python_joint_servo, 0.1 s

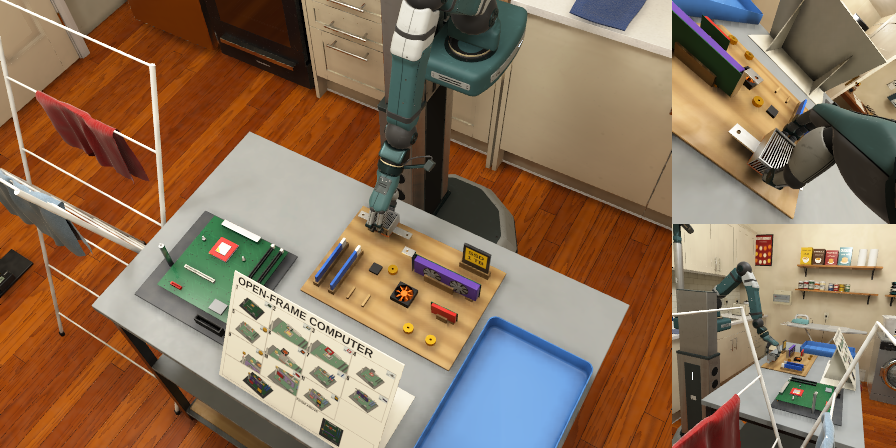R joints 90 40 128 -24 0, 72 -472 65, 0 0 -100, -1 -100 0, 51, tips 15 14 124, 21 79 125, 4 80 125. Torso joints 750. Base. Camera 647 -1332 1547, -37 43 -82, 83 55 -9
arm.servo_j([1.577, 0.691, 2.229, -0.423, 0.000])
arm.gripper.move(0.051)
arm.move_thumb(0.015, 0.014, 0.124)
arm.move_index(0.021, 0.079, 0.125)
arm.move_middle(0.004, 0.080, 0.125)
torso.move(0.750)
base.move(0.000, 0.000, 0.000)

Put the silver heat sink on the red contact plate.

arm.servo_j([1.577, 0.627, 2.247, -0.376, 0.000])
arm.gripper.move(0.036)
arm.move_thumb(0.016, 0.034, 0.121)
arm.move_index(0.021, 0.066, 0.123)
arm.move_middle(0.004, 0.073, 0.124)
